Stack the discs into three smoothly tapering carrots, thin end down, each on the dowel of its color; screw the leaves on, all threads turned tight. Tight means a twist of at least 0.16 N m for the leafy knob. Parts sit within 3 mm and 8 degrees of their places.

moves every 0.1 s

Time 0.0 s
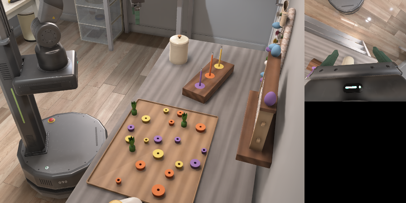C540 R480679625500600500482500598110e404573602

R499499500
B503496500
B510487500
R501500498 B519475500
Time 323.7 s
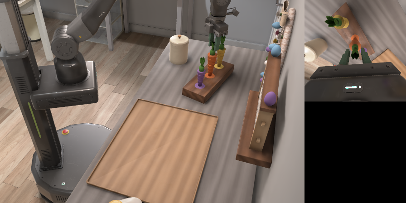C540 R570684562500600500547500412034e481600568

R499494500500457500500
R499500500500450501500
R499499500500447500500
R499499500500446500500
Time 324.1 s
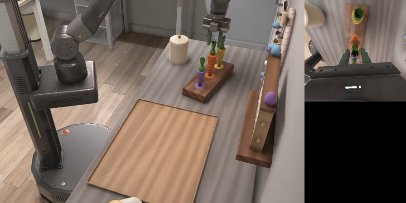C540 R570683562500600500594500466034e480600568

R499499500500449500500
R499500500500456500500
R499499500500467500500
R499499500500484500500
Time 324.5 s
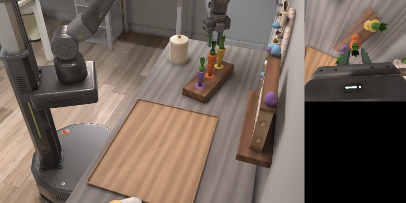C540 R570683561500600500595500531034e480600568

R499499500500496500500
hold
R499499500500500500496
hold
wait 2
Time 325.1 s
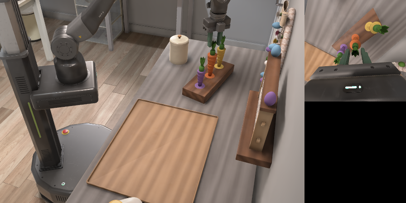C540 R570682561500600500594500535033e481600568

R499499500500500500496
R499499500500500500496
R499500500500500500496
R499500501500500499496
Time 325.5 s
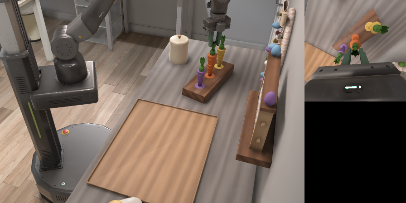C540 R570683561500600500594500535025e481600568

R499499501500500499496
R498498500500500500496
R499499500500500500496
R499499500500500500496
hold
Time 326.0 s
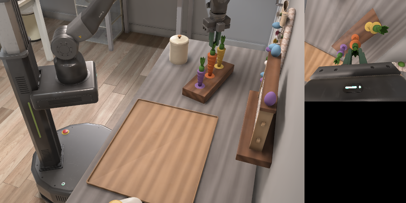C540 R570682562500600500594500535018e480600568

R499499500500500500496
R499499500500506500500
R499499500500520500500
R499499500500535500500
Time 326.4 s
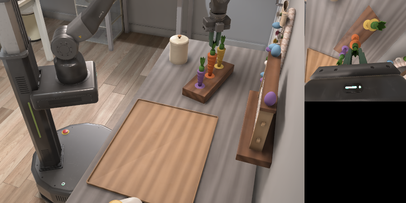C540 R570683562500600500599500514018e480600568

R499499500500546500500
R499499500500551500500
R499499500500554500500
R499499500500552500500
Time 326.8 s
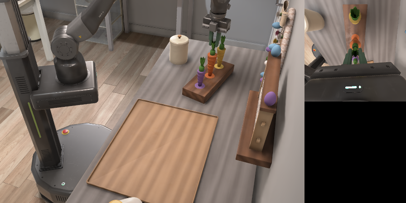C540 R570683562500600500580500440018e480600568

R499499500500547500500
R499499500500541500500
R499499500500532500500
R499499500500523500500
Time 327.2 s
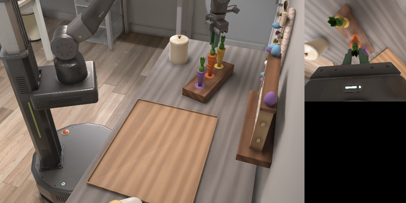C540 R570683562500600500539500408020e481600568

R499499500500512500505
hold
hold
hold
hold
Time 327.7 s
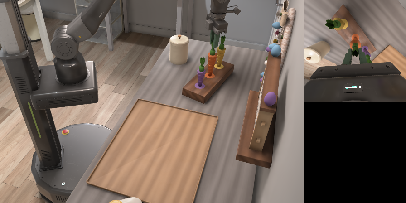C540 R570683562500600500533500406020e481600568

R499499500500501499530
hold
R499499500500501500500
hold
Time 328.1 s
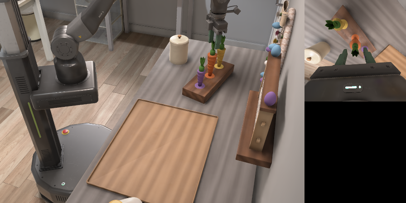C540 R570683562500600500532500405050e480600568

hold
hold
R499490500
R499480500
R499468500
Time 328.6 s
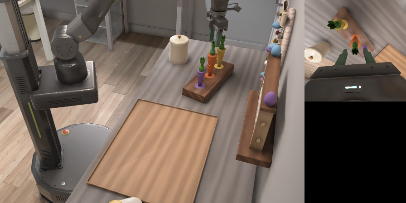C540 R570678562500600500532500405050e480599567

R498462500
R499461500
R499465500
R499474500
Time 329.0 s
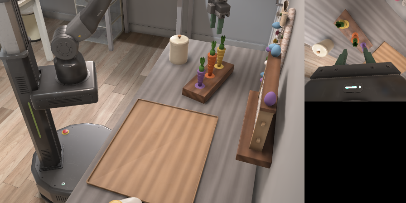C540 R570662562500600500532500405050e477597567

R499483500
R499492500
hold
hold
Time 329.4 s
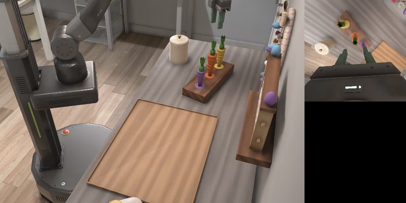C540 R570658561500600500532500405050e477597567

hold
hold
hold
hold
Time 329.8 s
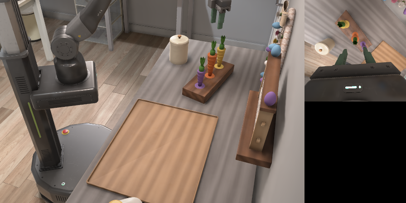C540 R570658561500600500532500405050e477597567

hold
hold
hold
hold
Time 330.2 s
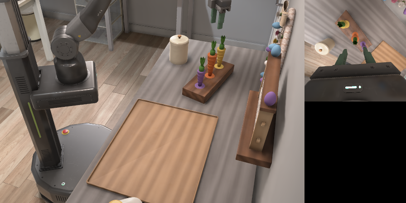C540 R570658561500600500532500405050e477597567

done
